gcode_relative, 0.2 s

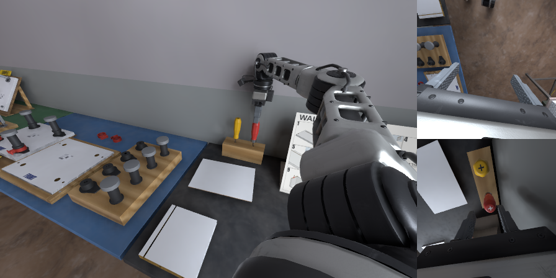R 347 -690 1018, 1 -2 -100, 30 -95 2, 48. L 480 199 1288, 0 0 -100, 0 100 0, 110. Base. Head -50 31. Camera 97 -69 1303, 54 -66 -52, -77 -64 0

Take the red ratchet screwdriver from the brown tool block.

T1 G91 G1 X1.4 Y-4.5 Z-24.6
